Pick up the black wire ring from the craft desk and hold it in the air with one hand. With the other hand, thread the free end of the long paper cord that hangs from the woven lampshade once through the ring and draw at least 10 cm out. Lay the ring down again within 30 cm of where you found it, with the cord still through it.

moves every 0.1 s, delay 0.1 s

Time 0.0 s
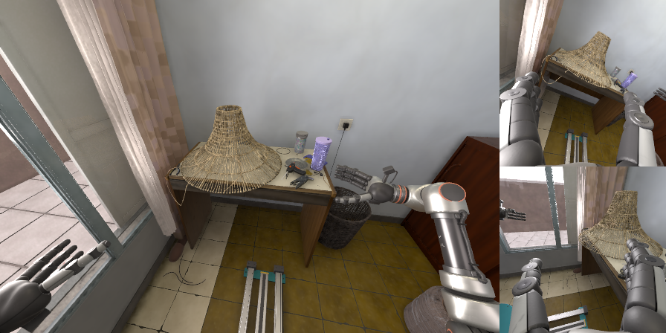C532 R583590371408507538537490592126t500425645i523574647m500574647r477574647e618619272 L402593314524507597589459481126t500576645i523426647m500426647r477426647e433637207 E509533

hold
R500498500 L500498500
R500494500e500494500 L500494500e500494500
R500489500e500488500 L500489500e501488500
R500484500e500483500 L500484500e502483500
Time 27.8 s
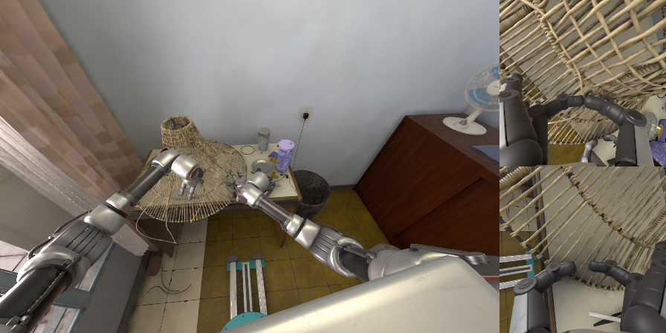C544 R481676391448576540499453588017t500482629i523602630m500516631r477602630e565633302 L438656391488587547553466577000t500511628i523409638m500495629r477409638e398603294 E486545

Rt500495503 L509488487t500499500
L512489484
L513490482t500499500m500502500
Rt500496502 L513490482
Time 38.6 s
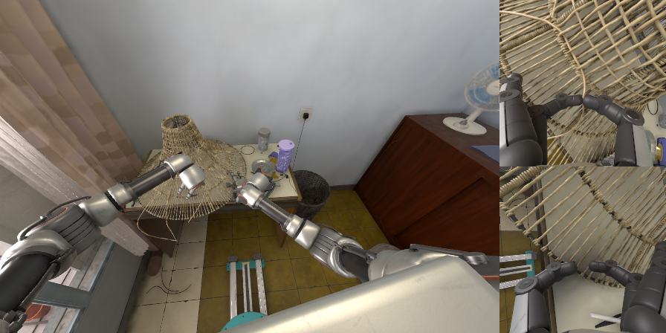C544 R481678391448576540499453588016t500483629i523602630m500516631r477602630e565634302 L434656393471574561552459575000t500509629i523410638m500493631r477407636e395593299 E486545

Rt500497501 L502497498i500499500r500503502e498492503
L502496497
L504495495
L509492491498501498500
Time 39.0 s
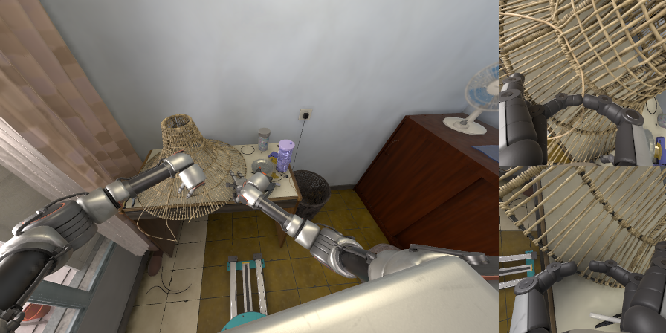C544 R481678391448576540499453588016t500483629i523602630m500516631r477602630e565634302 L434655392471574561552459575000t500509629i523410639m500493631r477410639e394590300 E486545

L515489487495502496500t500497498m500505497
L518487483495502496500r500501501
L518487483495502497500i500501501m500506497r500503502
L511492490i500501500m500504498
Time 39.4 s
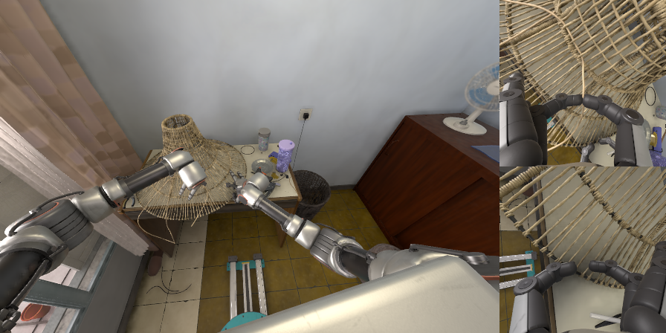C544 R481678391448576540499453588016t500482629i523602630m500516631r477602630e565634302 L439651388475578558552460576000t500509630i523410639m500493631r477410639e392589299 E486545

Li500500499m500505497r500501501
L502500499i500499499r500501500
Lt500496497i500503501m500506496r500502501
Rt500498502 Li500505503m500507496r500503502
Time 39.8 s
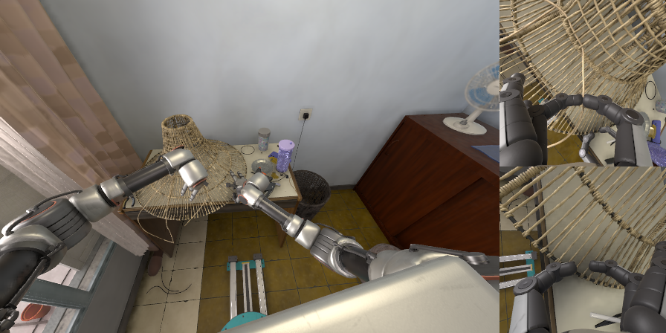C544 R481678391448576540499453588016t500482629i523602630m500516631r477602630e565634302 L442648384477580555552462577000t500509630i523411639m500493631r477412640e392588299 E486545

Li500507504r500505503
Li500506503r500506503
Li500506503r500504502
Li500505503r500504502
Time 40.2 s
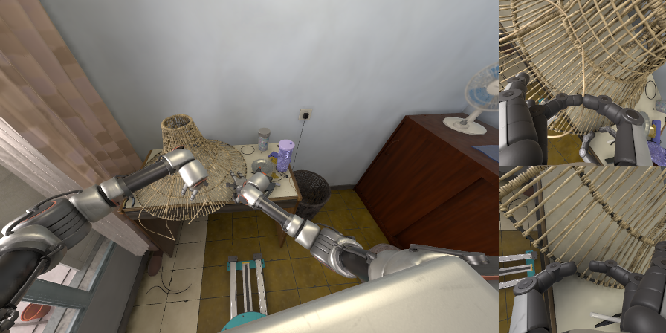C544 R481678391448576540499453588016t500482629i523602630m500516631r477602630e565634302 L442648384477580555552462577000t500508629i523416642m500494631r477416642e392588300 E486545

Lr500503501
Lr500503501
Li500502501
Li500501500
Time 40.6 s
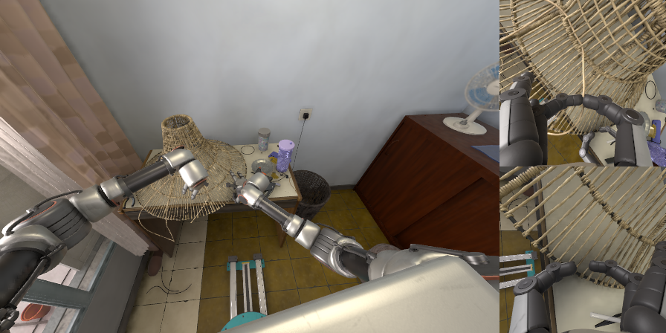C544 R481678391448576540499453588016t500482629i523602630m500516631r477602630e565634302 L442648384477580555552462577000t500508629i523421645m500494631r477421645e392588300 E486545

hold
hold
hold
hold
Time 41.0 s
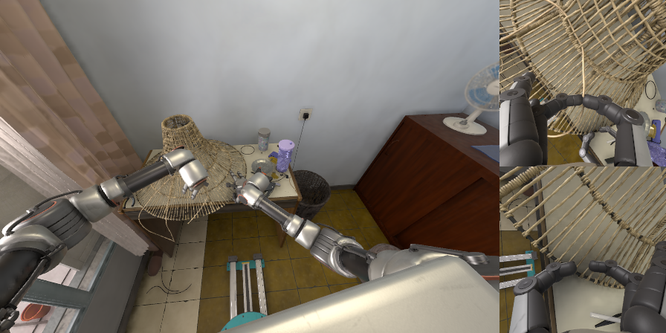C544 R481678391448576540499453588016t500482629i523602630m500516631r477602630e565634302 L442648384477580555552462577000t500508629i523422645m500494631r477422645e392588300 E486545

hold
hold
hold
hold
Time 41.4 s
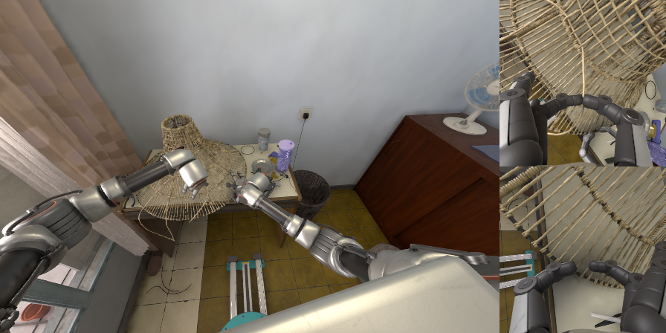C544 R481678391448576540499453588016t500482629i523602630m500516631r477602630e565634302 L442648384477580555552462577000t500508629i523422645m500494631r477422645e392588300 E486545

hold
hold
Lt500497498i500499499m500505497r500498499
Lt500498498i500495497m500504498r500494498
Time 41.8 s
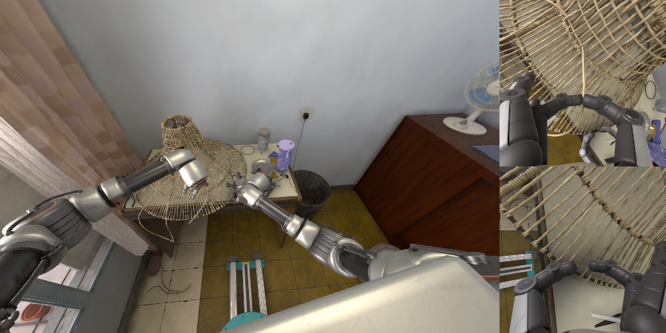C544 R481678391448576540499453588016t500482629i523602630m500516631r477602630e565634302 L442648384477580555552462577000t500508629i523422645m500494631r477422645e392588300 E486545

Rt500499502 Li500492496r500492496
Li500491496r500492496
Li500493496r500494496
Li500495497r500495497
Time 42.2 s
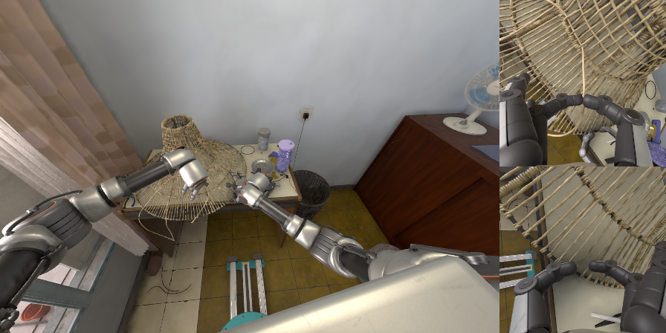C544 R481678391448576540499453588016t500482629i523602630m500516631r477602630e565634302 L442648384477580555552462577000t500509629i523415641m500494631r477415642e392588300 E486545

hold
hold
Lr500499499
Rt500498502
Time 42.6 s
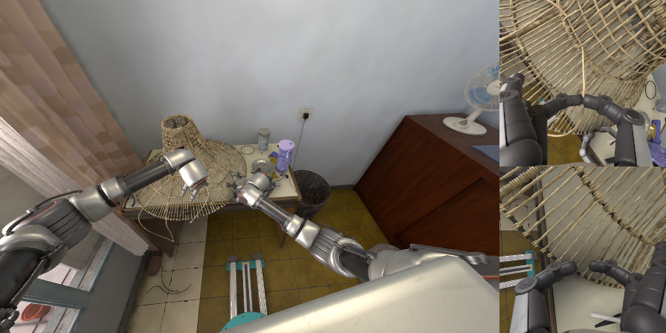C544 R481678391448576540499453588016t500483629i523602630m500516631r477602630e565634302 L442648384477580555552462577000t500509629i523411639m500494631r477410639e392588300 E486545

Li500499500
hold
Rt500497501 Lr500499500
hold
